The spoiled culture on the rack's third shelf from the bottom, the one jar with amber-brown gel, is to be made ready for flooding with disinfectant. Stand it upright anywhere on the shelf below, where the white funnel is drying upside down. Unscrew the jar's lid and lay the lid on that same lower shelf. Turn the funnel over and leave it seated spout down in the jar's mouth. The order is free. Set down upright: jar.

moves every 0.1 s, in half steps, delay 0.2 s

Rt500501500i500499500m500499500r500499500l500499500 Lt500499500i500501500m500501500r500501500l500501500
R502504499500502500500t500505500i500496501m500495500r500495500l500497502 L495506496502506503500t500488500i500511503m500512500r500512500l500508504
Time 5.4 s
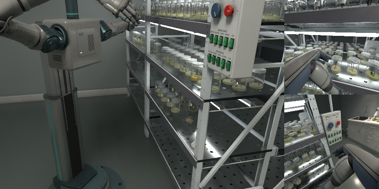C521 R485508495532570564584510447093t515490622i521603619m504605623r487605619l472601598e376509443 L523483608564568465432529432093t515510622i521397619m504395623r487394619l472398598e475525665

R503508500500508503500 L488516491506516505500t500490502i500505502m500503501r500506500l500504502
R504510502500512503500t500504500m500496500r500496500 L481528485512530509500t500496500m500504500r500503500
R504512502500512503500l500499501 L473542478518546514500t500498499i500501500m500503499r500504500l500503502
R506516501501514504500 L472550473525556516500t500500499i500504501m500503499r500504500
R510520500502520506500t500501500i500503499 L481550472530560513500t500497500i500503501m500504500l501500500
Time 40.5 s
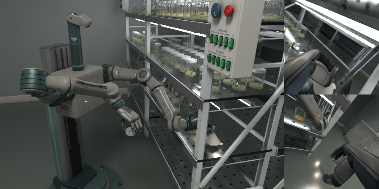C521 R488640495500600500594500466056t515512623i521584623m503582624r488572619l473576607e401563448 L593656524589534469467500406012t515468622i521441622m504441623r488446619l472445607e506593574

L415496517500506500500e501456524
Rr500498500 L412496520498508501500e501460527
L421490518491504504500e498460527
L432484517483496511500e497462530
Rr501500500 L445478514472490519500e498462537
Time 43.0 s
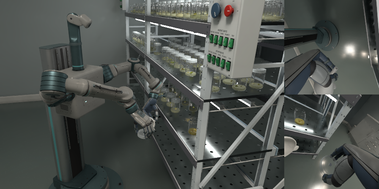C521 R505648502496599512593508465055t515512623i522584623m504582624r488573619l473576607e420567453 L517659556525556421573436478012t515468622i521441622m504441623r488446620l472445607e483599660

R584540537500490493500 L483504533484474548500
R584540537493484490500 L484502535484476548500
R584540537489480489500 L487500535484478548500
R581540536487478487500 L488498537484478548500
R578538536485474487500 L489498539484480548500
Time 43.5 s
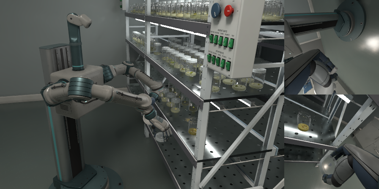C521 R530660514499599512596504474055t515512623i522584623m504582624r488573619l473576607e445578467 L511660566522552417597478511012t515468622i521441622m504441623r488446620l472445607e469608668

R567532532483476488500 L490498533484484542500
R550524522487482490500 L493498523490488530500
R529514511491488492500 L495498514493492518500
R510504503 L498500504498498507500
R503500500 L500500500
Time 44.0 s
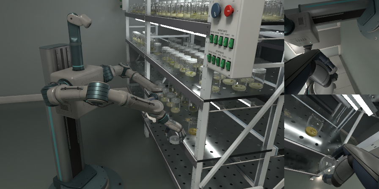C521 R547669522506600501600494492055t515512623i522584623m504582624r488573619l473576607e454586477 L509660574517548414595515527012t515468622i521441622m504441623r488446620l472445607e463610670

hold
hold
R511500501
R529502505
R550504510
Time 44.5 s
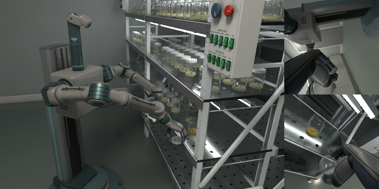C521 R549669522508600499599491495055t515512623i522584623m504582624r488573619l473576607e455587479 L508660575516548414594518528012t515468622i521441622m504441623r488446619l472445607e462610670

R565506513
R575506516
R575506516
R558510513
R540514510
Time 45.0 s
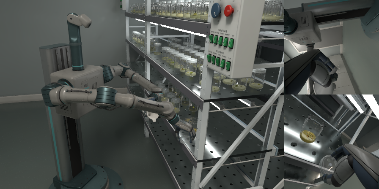C521 R565671526508600500600492495055t515512623i522584623m504582624r488573619l473576607e462600495 L508660575516548414594518528012t515468622i521441622m504441623r488446620l472445607e462610670

R521518504
R507522500t502535487i497471496r501497500
R502518499
R502510499
R502504499499500498500r501499500
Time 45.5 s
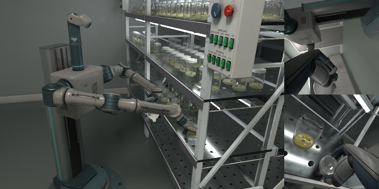C521 R572675527508600500600492495055t515512623i521584623m504582624r488573619l473576607e463609505 L508660575516548414594518527012t515468622i521441622m504441623r488446620l472445607e462610670

Rr501501500
R500504500
Rr500499499
Rt500528492i500478498m501488497
Rt500510498i500493500m501496499r500499500
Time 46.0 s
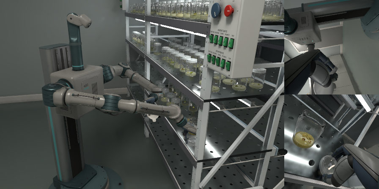C521 R572676527509600499599491495055t516512623i520584623m503582624r488573620l473576607e462609506 L508660575516548414594518527012t515468622i521441622m504441623r488446620l472445607e462610670

Rt500499500i500501500m500501500r500501501l500501500
Rt500496500i499502500m500503500r500504500l500504499
Rt500494499i499504500m500504500r501505500l500505499
Rt499484498i500511498m500514499r501520499l500517495
Ri501511497m501511499r500517500
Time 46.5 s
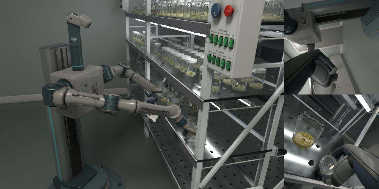C521 R573676527509600499599491495060t516511623i520588622m503584624r488575620l472577607e463609506 L508660575516548414594518527012t515468622i521441622m504441623r488446620l472445607e462610670

Ri501503499m501504499
Rt500501500i501496501l500503499
Rt500505501m500498500
Rt500505501
hold
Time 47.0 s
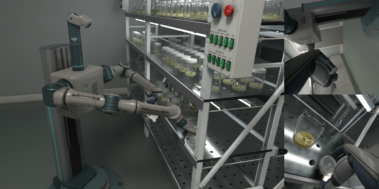C521 R573677527509600499599491495083t515496621i521596621m504594622r488594620l472594602e462610506 L508660575516548414594518527012t515468622i521441622m504441623r488446620l472445607e462611670

Rt500502500
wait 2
R500494500
R497488500
R497480500
R497476500
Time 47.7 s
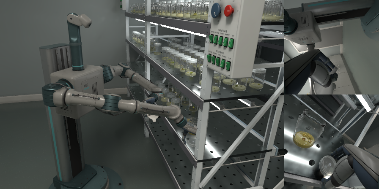C521 R573676527509600499599491495076t515502622i521593622m504593623r488594620l472594602e463609505 L508660575516548414594518527012t515468622i521441622m504441623r488446620l472445607e462611670

R497478500
R498484497
hold
R500498500
hold
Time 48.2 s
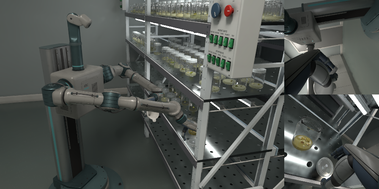C521 R572671527509600499599491495076t515502622i521593622m504593623r488594620l472594602e463604501 L508660575516548414594518527012t515468622i521441622m504441623r488446620l472445607e462610670

hold
R486500498t500512500i500491501m500488500r500489500l500490503
R471498495503500500500
R451490492508504501500t500510500i500484501m500488500r500489500l500492503
R435484494517508499500t500505500i500487500m500489500r500489500l500495502e474446417
R434474503533514500500t500504500m500495500r500495500l500494502e465460411 Le503494500
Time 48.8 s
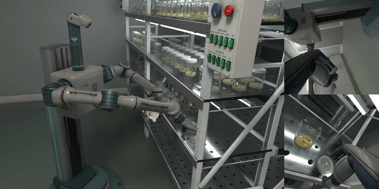C521 R567670526509600501599491494057t515512622i521585623m504583623r488584620l472585605e461597492 L508660575516548414594518527012t515468622i521441622m504441623r488446620l472445607e462610670

R434466513548520501500t500504500m500495500r500495500
R430460521557524502500t500506500r500497500l500495501
R422456530561524501500t500504499i500495500m500497500l500496501
R420454534556516500500t500501500i500499500m500499500
R417454536549508498500t500505499i500497500m500498500e439522426
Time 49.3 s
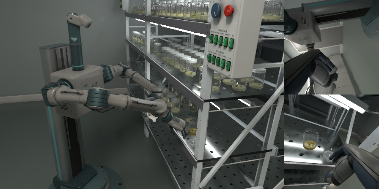C521 R548661530512592537597498475039t515520622i521573623m504574623r488575620l472577607e449590468 L508660575516548414594518527012t515468622i521441622m504441623r488446620l472445607e463610670

R414454536540498492500t500501500i500502500m500501500
R414456536529490485500m500501500
R412454537521480479500m500501500
R412454537515472473500
R416456534507470470500e441534462
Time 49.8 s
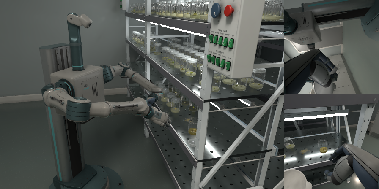C521 R525647540518571568597500474035t515522622i521572623m504573623r488574620l472575608e432596451 L508659575516548414594518527012t515468622i521441622m504441623r488446620l472445607e463610670

R423458531502470466500e444532473
R441468522499476473500e461518482
R459478516498482481500e473512488 Le500500500
R482492509501490492500e489506496
Re496502498 Le502498499
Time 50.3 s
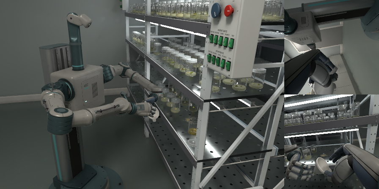C521 R505636548519564575597474498036t515522622i521573623m504573623r488574620l472575608e419603443 L508660575516548414594518527012t515468622i521441622m504441623r488446620l472445607e462610670

hold
hold
hold
hold
R502504503t500503500i500498500m500499500r500496500l500496500
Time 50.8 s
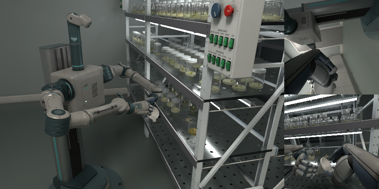C521 R503636548518563576596472501036t515522622i521573623m504573623r488574620l472575608e419603443 L508660575516548414594518527012t515468622i521441622m504441623r488446620l472445607e463610670

R506512511503500500500t501514497i500492499m500496499
R509520518507500502500t500505499i500497500m500499500
R511526524508500504500t501515496i500492499m500495499
R512530529507500502500t500500501i500501500m500499500
R513528530504502502500t500508498i500495499m500497499
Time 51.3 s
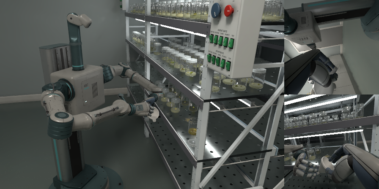C521 R505639552517560578596473500022t516532620i521567623m504571622r488570620l472571608e422608445 L508660575516548414594518527012t515468622i521441622m504441623r488446620l472445607e463610670

R509524528t499491503i500504501m500500501
R505520526
R505514519t499491502
R501508512502500499500
R499504506
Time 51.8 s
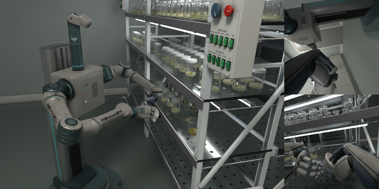C521 R507645559517559579597474499026t515528622i521569623m504569623r488570620l472571608e428616450 L508660575516548414594518527012t515468622i521441622m504441623r488446620l472445607e463610670

R501500502500500500500
hold
hold
Rt500505500i500493499m500495500r499494500l500493500
hold
Rt500505500m500495500r500494500
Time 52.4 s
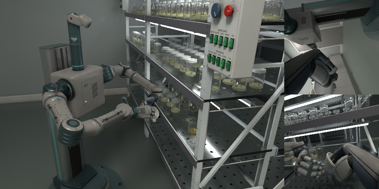C521 R508646560517558579597474499028t515526622i521569623m504569623r488570620l472571608e428617450 L508660575516548414594518527012t515468622i521441622m504441623r488446620l472445607e463610670

Rt500504500i500497500m500495500r500494500l501495500
Rt500504500m500495500r500494500
Rt500504500i500498500m500494500r500494500l500496500
Rt500504500i500497499m500494500r500494500l500495500
Rt500504500i500495499m500494500r500494500
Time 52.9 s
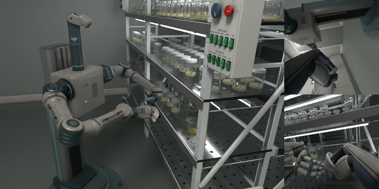C521 R508646560517558579597474499013t515533622i521562623m504561623r487560620l473562608e428617450 L508660575516548414594518527012t515468622i521441622m504441623r488446620l472445607e463610670

Rt500504500i500498500m500494500r500495500l500495499
Rt500504500i500505501l500496499 Li499502499m501503499r500502499
Rt500504498i500503500m500500499r500500499l500499500 Lt500493498
Rt501508496i500497499m500499498 Lr500501500
Rt501508496i500493498
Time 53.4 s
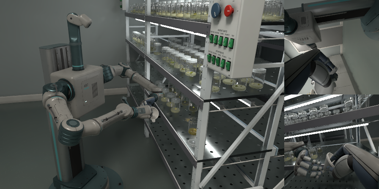C521 R508646560517558579597474499004t515538622i521562623m504552623r487553620l472554607e428617450 L508660575516548414595518527012t515469622i521441622m504441623r488447619l472445607e463610670

Rr501498499
Rt500506498l500499500
Rt500507498
hold
Rt500508497 Lt501495499i500501500m500502500r500501500
Rl501500500 Lt500498500m500501500
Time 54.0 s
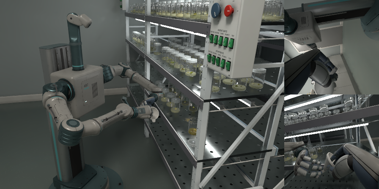C521 R508646560517558579597474499001t516540621i521560622m504552622r488553619l472555607e428617450 L508659575516548414595518527013t515469623i521441622m504441624r488447620l472445607e463610670

Rm500498500 Lt500501500i500499500m500499500r500499500l500499500
Rt500508497i500495499 Lt500503500i500497501m500497500r500496500l500497501
Rl500499500 Lt500505500i500495501m500494500r500493501l500495501
Rt500509496i500494499 Lt500510499i500487501m500488499r500480501l500483501
Rt500510496m501498499 Lt500506499i500489500r500484500l500487500
Rm501497499 Lt500502499i500493500r500490499l501492500
Rt500511496i499494498l501498500 Ll500494500
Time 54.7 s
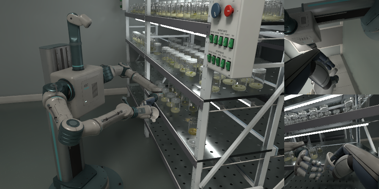C521 R508646560517558579597474499001t516539621i521559622m504551622r488554619l472554607e428617450 L508660575516548414594518527033t515478622i521430624m504429623r487430621l472431608e463610670

Lt500499500
hold
L499496508
L498492517i500501500
L495486526
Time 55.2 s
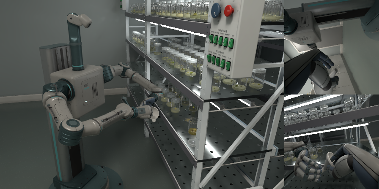C521 R508646560517558579597474499000t516540621i520558621m505551623r488554619l473552607e428617450 L508659576516548414594518528035t515477622i521427623m504427623r487428620l472426608e462610670

R502500499499500498500 L492480536
R510496497492502493500i500496499m500496498l499501500 L491476544
R521490494486504485500 L492474549
R537482492475506474500e517496509 L492474546
R551478488464508462500e524496515 L493476540
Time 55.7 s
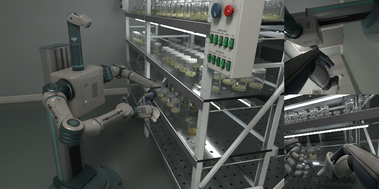C521 R509645560520561577596471499000t516540621i520558622m505551623r488554619l472553607e429617450 L506654585517548414594518528034t515477622i521428623m504427623r487428620l472426608e454612672

R559476488460510458500e529494518 L493484528
R563474484460514458500t500513495i500494498e531494521 L496492518
R563472484458516459500e534492524 L499496508
R563472484457518457500m500495498e533494527 L500498503
R561474484460518458500e533498530
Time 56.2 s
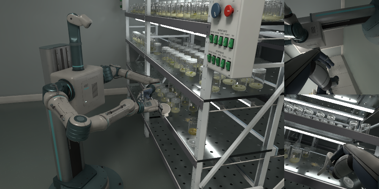C521 R527638555554570547577436507000t516540621i520558621m504551622r488554619l472553607e437615456 L505650593516548414594518528034t515477622i521428623m504427623r487428620l472426608e446613673

R556478485464518462500e530500530
R544484489471516472500
R530488493481512482500
R514494495490506490500
hold
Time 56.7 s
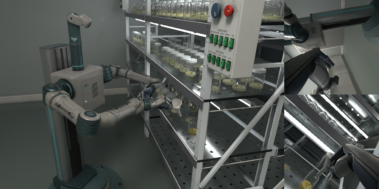C521 R542632550579559517556420519000t516540621i520558621m504551623r488554619l472553607e444614463 L505650593516548414595518527034t515477622i521428623m504427623r487428620l472426608e446613673

hold
hold
R512500503501500502500
R528500507501500504500
R546496510499500506500
R563496513499500508500
